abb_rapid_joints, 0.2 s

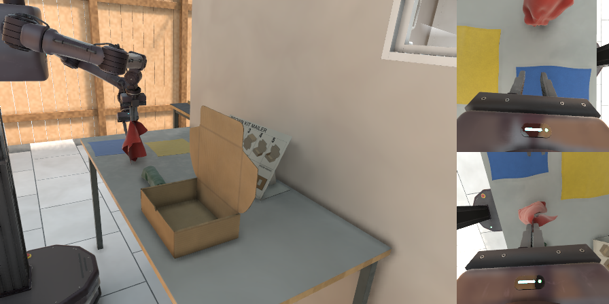R joints 75 22 -87 87 -76 -9 62, 481 -6 1044, 1 20 -98, 100 0 1, 3. L joints 53 43 -80 67 -55 9 15, 507 203 900, 1 -47 -88, -100 2 -2, 32. Torso joints 920. Base. Camera 137 -1573 1461, 46 82 -34, 88 -47 6
T_ROB_R: MoveAbsJ [74.6,21.8,-87.1,86.7,-75.5,-9.4,61.7], vmax, fine, tool0;
T_ROB_R: g_MoveTo 2.6;
T_ROB_L: MoveAbsJ [53.0,43.4,-80.1,67.0,-55.1,9.3,15.2], vmax, fine, tool0;
T_ROB_L: g_MoveTo 32.2;
Set_torso [919.7];
Set_base [0.0,0.0,0.0];

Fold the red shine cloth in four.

T_ROB_R: MoveAbsJ [80.8,22.0,-90.5,88.1,-76.2,-4.1,64.7], vmax, fine, tool0;
T_ROB_R: g_MoveTo 5.3;
T_ROB_L: MoveAbsJ [50.9,43.1,-79.0,65.0,-53.6,14.4,13.7], vmax, fine, tool0;
Set_base [0.1,0.1,0.0];
